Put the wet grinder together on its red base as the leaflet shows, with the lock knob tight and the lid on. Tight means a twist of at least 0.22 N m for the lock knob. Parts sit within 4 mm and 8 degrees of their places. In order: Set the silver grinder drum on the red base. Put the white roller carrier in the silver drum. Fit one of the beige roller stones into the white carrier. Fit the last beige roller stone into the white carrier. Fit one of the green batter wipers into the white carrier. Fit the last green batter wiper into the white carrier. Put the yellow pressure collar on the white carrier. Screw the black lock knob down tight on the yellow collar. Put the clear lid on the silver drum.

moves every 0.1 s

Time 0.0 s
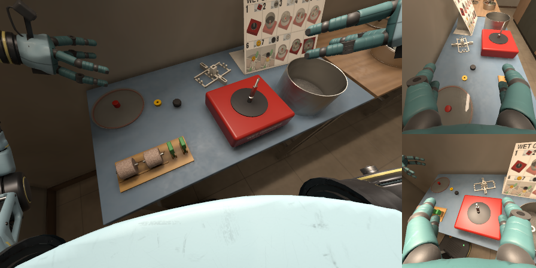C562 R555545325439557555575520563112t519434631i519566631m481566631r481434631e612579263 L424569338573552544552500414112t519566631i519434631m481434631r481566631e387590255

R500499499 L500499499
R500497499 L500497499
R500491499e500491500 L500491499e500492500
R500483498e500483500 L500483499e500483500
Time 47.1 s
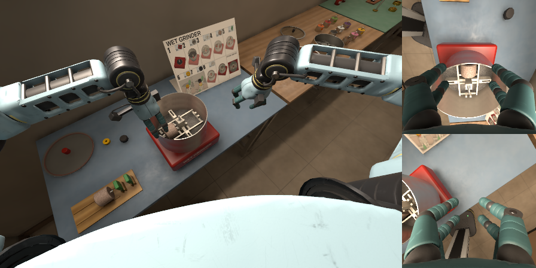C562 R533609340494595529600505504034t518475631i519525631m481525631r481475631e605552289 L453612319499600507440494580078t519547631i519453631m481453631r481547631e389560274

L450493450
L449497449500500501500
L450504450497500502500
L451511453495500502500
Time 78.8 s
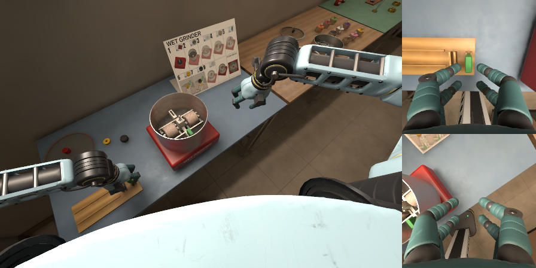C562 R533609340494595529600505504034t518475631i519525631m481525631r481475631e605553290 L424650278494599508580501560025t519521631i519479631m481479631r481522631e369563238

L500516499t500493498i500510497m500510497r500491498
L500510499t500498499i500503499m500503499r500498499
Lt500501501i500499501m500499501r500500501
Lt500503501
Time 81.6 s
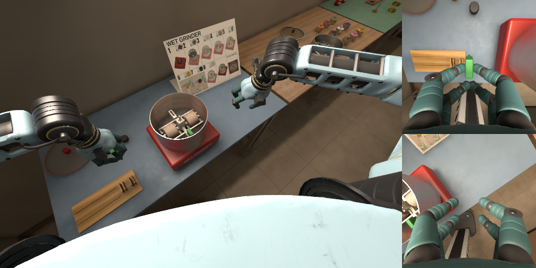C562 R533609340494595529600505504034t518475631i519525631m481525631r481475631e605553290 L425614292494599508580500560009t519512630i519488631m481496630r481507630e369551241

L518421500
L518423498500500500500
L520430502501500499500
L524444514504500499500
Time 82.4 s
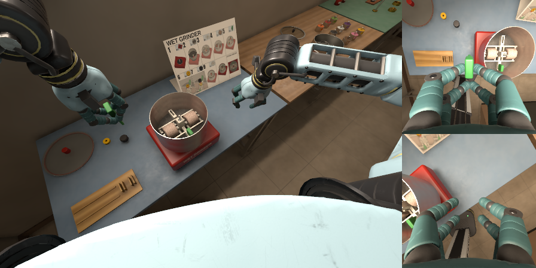C562 R533609340494595529600505504034t518475631i519525631m481525631r481475631e605552290 L441579306496599516580493560009t519512630i519488631m481496630r481507630e378536258

L542501567503500498500e544492553
L541507565499499500500e550496552
L538516560496499501500
L533530552495499502500
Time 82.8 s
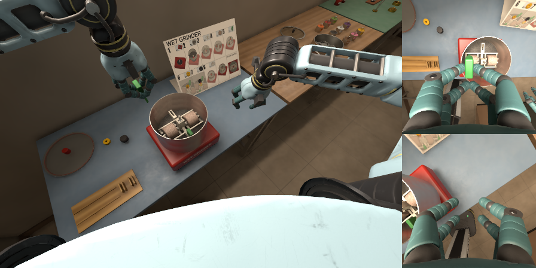C562 R533609340494595529600505504034t518475631i519525631m481525631r481475631e605553290 L454581327497599515579494560009t519512630i519488631m481496630r481507630e393534275

L528543545495499502500
L523553538496500502500
L519559531498500502500
L514563523
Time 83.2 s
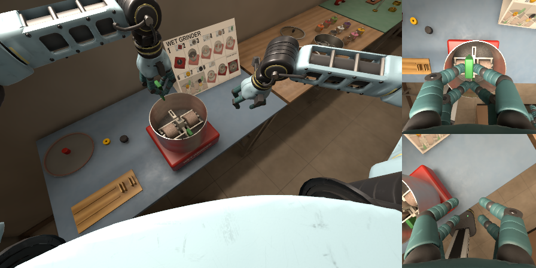C562 R533609339494595529600505504034t518475631i519525631m481525631r481475631e604552290 L462596340494600508579500561009t519512630i519488631m481496630r481507630e407540285

L510563515500500501500
L505559508
L502550503
L500536500
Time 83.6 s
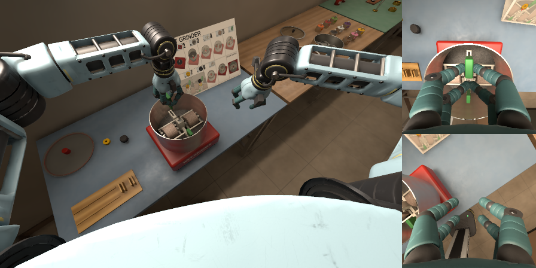C562 R533609339494595529600505504034t518475631i519525631m481525631r481475631e605552289 L464615345493600507579501561009t519512630i519488631m481496630r481507630e412549288

L499522499
L499512498
L499508498
L499505498
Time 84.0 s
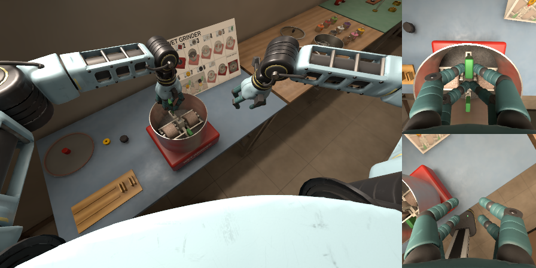C562 R533609339494595529600505504034t518475631i519525631m481525631r481475631e605552290 L465621345494600508579501561009t519512630i519488631m481496630r481507630e413552289

L499503499
hold
hold
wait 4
L498499498
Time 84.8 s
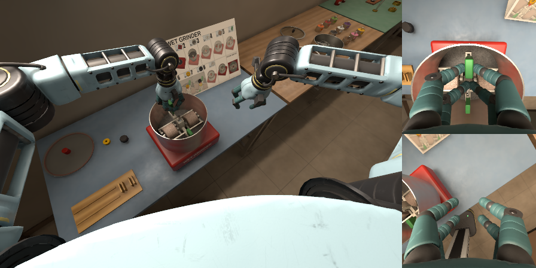C562 R533609340494595529600505504034t518475631i519525631m481525631r481475631e605552290 L464622345494599508579500561009t519512630i519488631m481496630r481507630e413553289

hold
hold
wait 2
L499500498501499500500
L499502497501498501500
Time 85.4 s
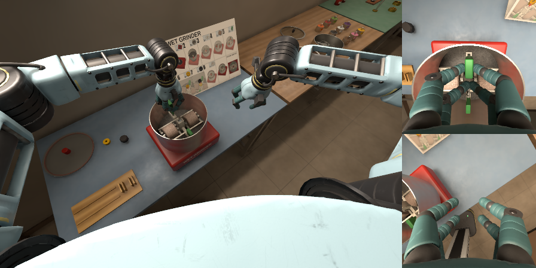C562 R533609340494595529600505504034t518475631i519525631m481525631r481475631e605552290 L464622345494599508579500561009t519512630i519488631m481496630r481507630e412552289

L499504497501498501500t500491497i500518492
L499505497
L499506498
L499507498
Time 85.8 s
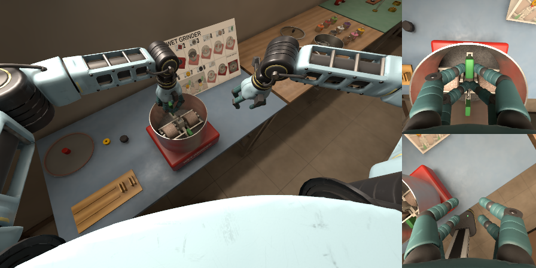C562 R533609340494595529600505504034t518475631i519525631m481525631r481475631e605552290 L464623344492599509578501562009t519513631i519488631m481496630r481507630e413553289

L499507498
L499507498
L499507499
L499507499
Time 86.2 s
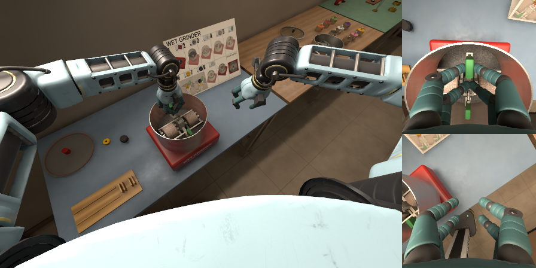C562 R533609340494595529600505504034t518475631i519525631m481525631r481475631e605552290 L464626344492599508578501563008t519513631i519488631m481496630r481507630e413554289

L499507499
L499507498
L499507498
L500507498
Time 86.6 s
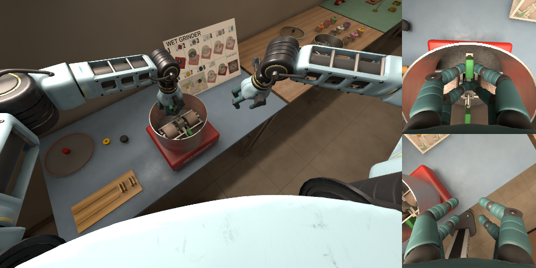C562 R533609340494595529600505504034t518475631i519525631m481525631r481475631e605552290 L464628344492599509578501563008t519513631i519488631m481496630r481507630e413555289

L500507498
L500507498
L499507499
L499507499
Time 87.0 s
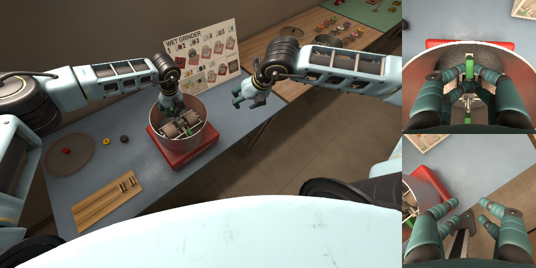C562 R533609340494595529600505504034t518475631i519525631m481525631r481475631e605552290 L464630344492599508578501563009t519513631i519488631m481496630r481507630e414557289

L499506499
hold
hold
hold
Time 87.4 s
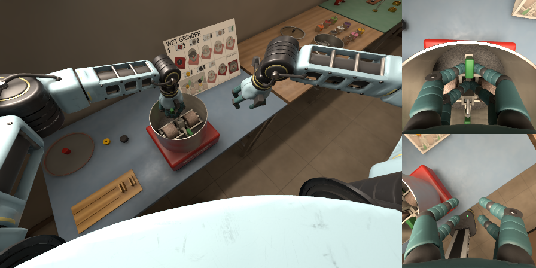C562 R533609340494595529600505504034t518475631i519525631m481525631r481475631e605552290 L464632344492599509578501563008t519513631i519488631m481496630r481507630e414557289

Lt500492497i500514493m500512493r500487494
L499498499t500497499i500506498m500505498r500495498
L499491499t500501500i500499500m500499500r500501500
L498482498t500503500i500497500m500497500r500503500
L495467498t500505500i500495500m500496500r500505500
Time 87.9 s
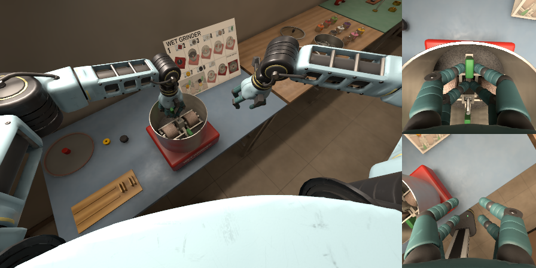C562 R533609340494595529600505504034t518475631i519525631m481525631r481475631e605552289 L464630344492599509578501563012t519515631i519486631m481494631r481509631e413556289

L490455497t500514500i500486500m500481500r500516500
L476452494501500499500m500480500r500517500
L461457491502500498500t500508500
L444469488504500497500i500496500m500491500
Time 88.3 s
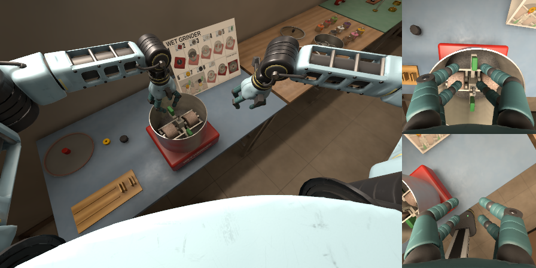C562 R533609339494595529600505504034t518475631i519525631m481525631r481475631e604552289 L458616343493599510578499562037t519528631i519474631m481477631r481524631e406550286

L432480486506500497500t500499500r500503500e443488464
L425490485507501498500
L424497484508501499500
L426506484508501500500
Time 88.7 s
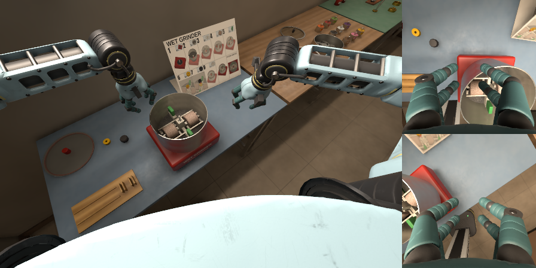C562 R533609340494595529600505504034t518475631i519525631m481525631r481475631e605553290 L436612339496598518578492562038t519527631i519473631m481473631r481526631e388547273

L431515485507500501500
L437528487504500502500
L443540489501499503500
L447549490497499502500
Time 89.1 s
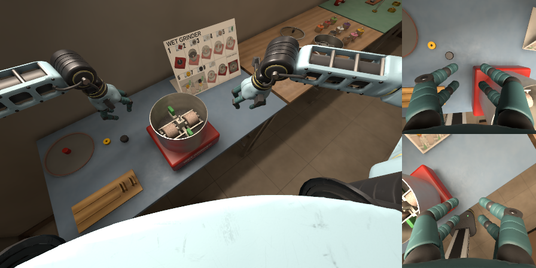C562 R533609340494595529600505504034t518475631i519525631m481525631r481475631e605553290 L417617336496597524579489561037t519527631i519473631m481473631r481526631e377551260

L449553490494499502500
L450554490491500500500e498514496
L450553490490500499500
L450552491489500498500
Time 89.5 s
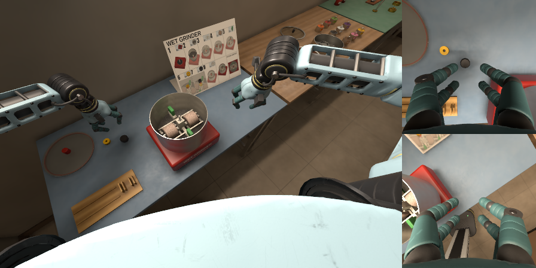C562 R533609340494595529600505504034t518475631i519525631m481525631r481475631e605552290 L399636332495599515578495562037t519527631i519473631m481473631r481526631e375556257

L451551491489500497500
L454550491490500497500
L458546492492500497500
L468536493
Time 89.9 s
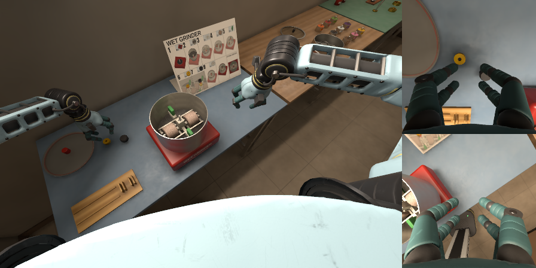C562 R533609340494595529600505504034t518475631i519525631m481525631r481475631e605552290 L384653330499600503578499562037t519527631i519473631m481473631r481526631e378562260

L478526495497500499500
L488516497
L495510498
L499505499
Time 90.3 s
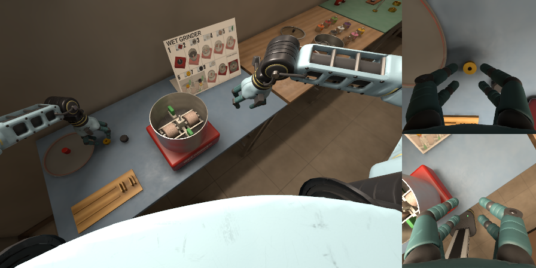C562 R533609340494595529600505504034t518475631i519525631m481525631r481475631e605552290 L378660329500600500578500562037t519527631i519473631m481473631r481526631e380567262

L500503499
hold
L500501499
hold
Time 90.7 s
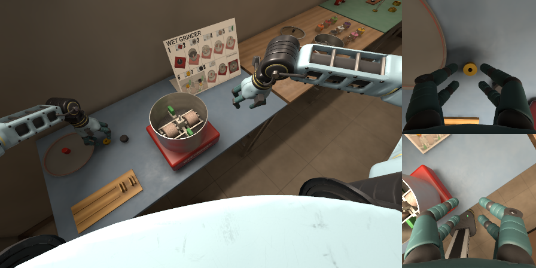C562 R533609340494595529600505504034t518475631i519525631m481525631r481475631e605552290 L378661329500600500578500562037t519527631i519473631m481473631r481526631e380567262

hold
L501499499
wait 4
L502499499
hold
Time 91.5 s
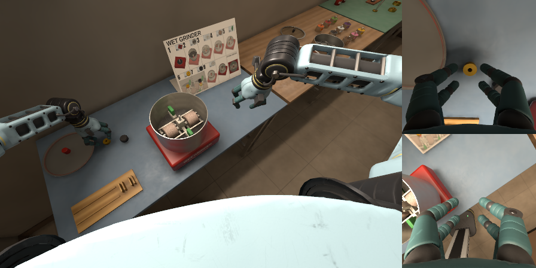C562 R533609340494595529600505504034t518475631i519525631m481525631r481475631e605552290 L378661329500600500578500562037t519527631i519473631m481473631r481526631e380567262

hold
hold
L501504499t500495500i500505500m500505500r500496500
L502509500
L502514500t500495500i500505500m500505500r500496500
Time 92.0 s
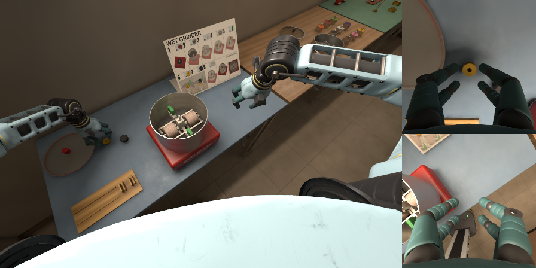C562 R533609340494595529600505504034t518475631i519525631m481525631r481475631e605552290 L378662329500600500578500562031t519523631i519476631m481476631r481524631e381568262

L502517500t500499500i500502500m500502500r500499500
L501517499t500496499i500507498m500507498r500494499
L501514499t500499500i500501500m500501500r500498500
Lt500497499i500505499m500504499r500496499
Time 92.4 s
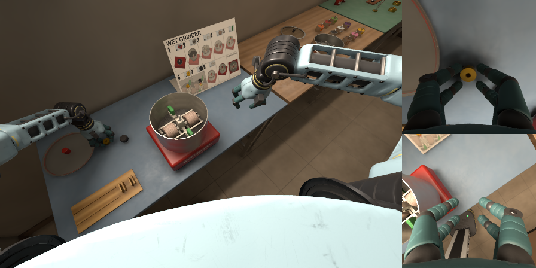C562 R533609340494595529600505504034t518475631i519525631m481525631r481475631e605552290 L378668329500600500578500562023t519520631i519481630m481481630r481520630e383571264

L501504499t500501501i500498501m500499501r500500501
hold
Lr500501501
Li500499500
hold
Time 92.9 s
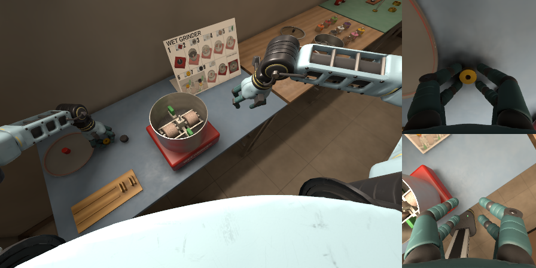C562 R533609340494595529600505504034t518475631i519525631m481525631r481475631e605552290 L379669329500600500578500562025t519521632i519479631m481480631r481520631e383572264

Lt500494500i500505500m500505500r500495500
hold
Lt500494499i500505500m500505500r500495500
Lt500493499i500505500m500505500r500495500
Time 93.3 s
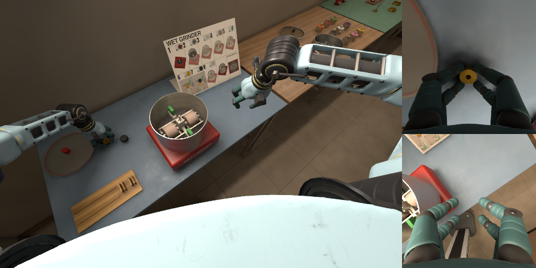C562 R533609340494595529600505504034t518475631i519525631m481525631r481475631e605552290 L379669329500600500578500562015t519515631i519484631m481484631r481516631e383572264

Li500505500m500505500r500495500
Lt500495500i500505500m500505500r500495500
Lt500501500i500501500m500500499r500495500
Lm500499500r500495500
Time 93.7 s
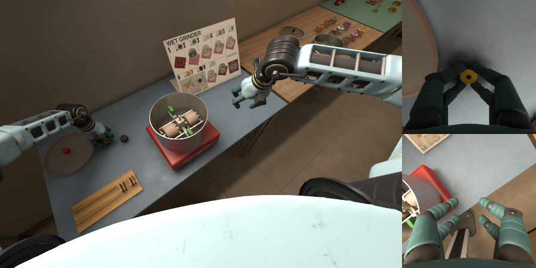C562 R533609340494595529600505504034t518475631i519525631m481525631r481475631e605552290 L379669329500600500578500562009t519513631i519487632m481487631r481511631e383572264

Lr500495500
Lt500496499i500505499m500505499r500497499
Lt500493498i500510496m500511496r500493496
Lr500493496
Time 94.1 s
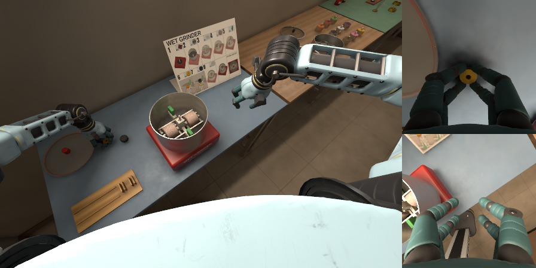C562 R533609340494595529600505504034t518475631i519525631m481525631r481475631e605552290 L379669329500600500578500562006t519511631i519488631m481489631r481508631e383572264

L501497499m500509497
L503493499
L509483499501501501500t499496498i500507497r500494497
L519471500502501501500m500506498
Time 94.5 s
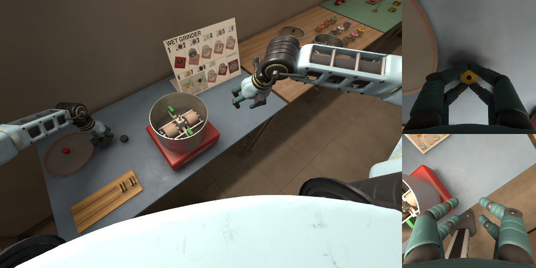C562 R533609340494595529600505504034t518475631i519525631m481525631r481475631e605552290 L379667329500600500578500562002t519509630i519490630m481491630r481507630e383571264

L530458500504501502500r500493497
L540447500506500502500i500508497m500507497
L547440500509500503500t500496499i500509497m500508497r500492497
L551437500511500503500t500495498i500510496m500509496r500491496e488471487
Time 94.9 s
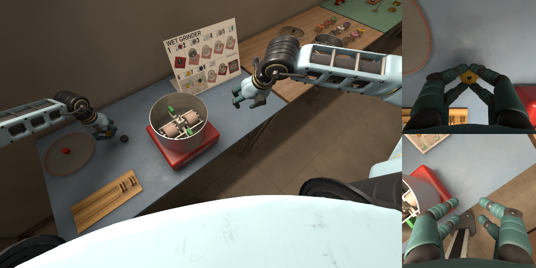C562 R533609340494595529600505504034t518475631i519525631m481525631r481475631e605552290 L392649330496600508579498561001t519508630i519491630m481492630r481507630e377562259

L552436500512501502500e491473489
L552435500512501501500e494474493
L552435501511501500500
L552435501509501499500
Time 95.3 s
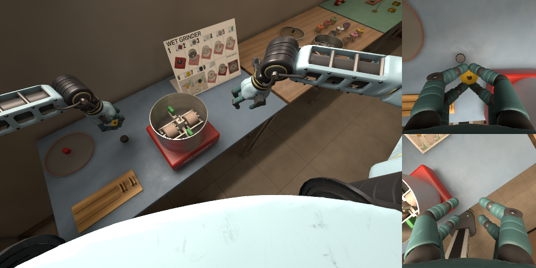C562 R533609340494595529600505504034t518475631i519525631m481525631r481475631e605552290 L409629331494597522580491560000t520507629i519492630m481493630r481507630e375554256

L553438501505501498500
L556444502500501497500
L561454503496501496500
L568468503492500496500
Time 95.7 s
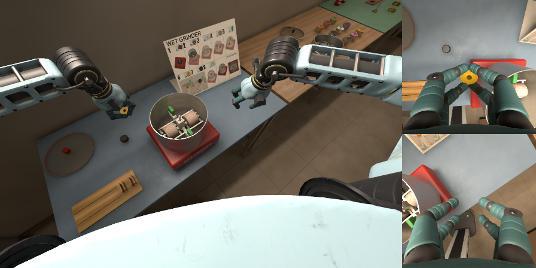C562 R533609340494595529600505504034t518475631i519525631m481525631r481475631e605553290 L427612332498597522580488559000t520507629i519492630m481493630r481507630e378548261

L574481504489500496500e542489549
L578493504487501497500
L579502504487501498500
L577511503488501499500
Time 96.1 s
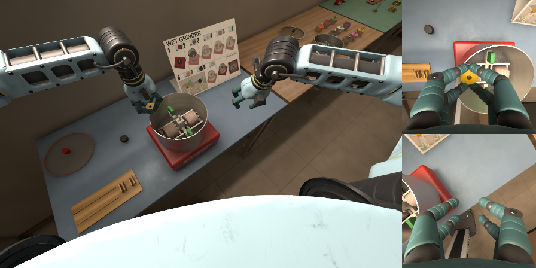C562 R533609340494595529600505504034t518475631i519525631m481525631r481475631e605552290 L452610334500600508580495560000t520507629i519492630m481493630r481507630e392545277

L570518502490500500500
L559522501493500500500
L543520500
L526516499
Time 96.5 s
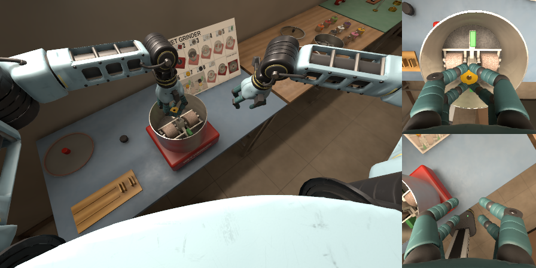C562 R533609339494595529600505504034t518475631i519525631m481525631r481475631e604552289 L470616334499600500580501560000t520507629i519492630m481493630r481507630e409549287

L513511499
L504508499
L501506499500501500500
L499505499
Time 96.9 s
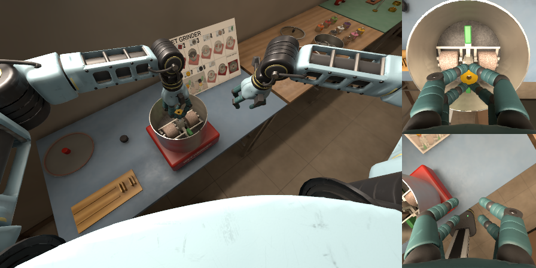C562 R533609340494595529600505504034t518475631i519525631m481525631r481475631e605552290 L473619334500600500580500560000t520507629i519492630m481493630r481507630e412551289

hold
hold
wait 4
L498500498
hold
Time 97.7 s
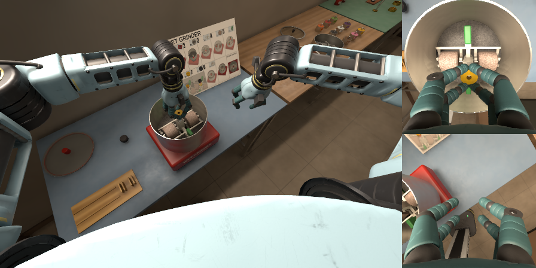C562 R533609340494595529600505504034t518475631i519525631m481525631r481475631e605552290 L472620334500600500580501560000t520507629i519492630m481493630r481507630e412551289

hold
hold
hold
L499500498500499500500
L499501498
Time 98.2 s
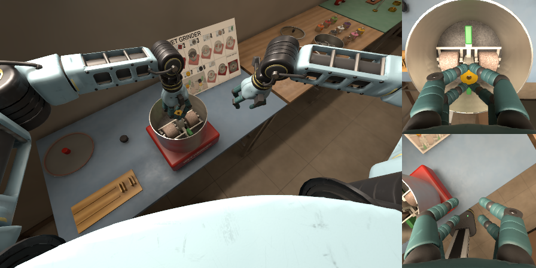C562 R533609340494595529600505504034t518475631i519525631m481525631r481475631e605552290 L472620334499600500580501560000t520507629i519492630m481493630r481507630e412551288

L498503497
L498505498
L499506498
L499506498
